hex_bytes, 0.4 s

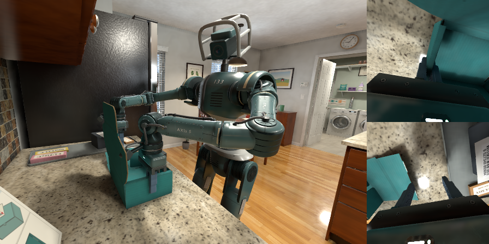R -328 287 840, 0 100 0, -55 0 83, 70. L -91 309 477, 0 100 -1, -56 1 83, 8. Base. Camera 1266, 1 19 98, 100 -3 0

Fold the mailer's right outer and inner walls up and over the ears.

7FF7E997E8008008005E0800800800800800800FFF800800800
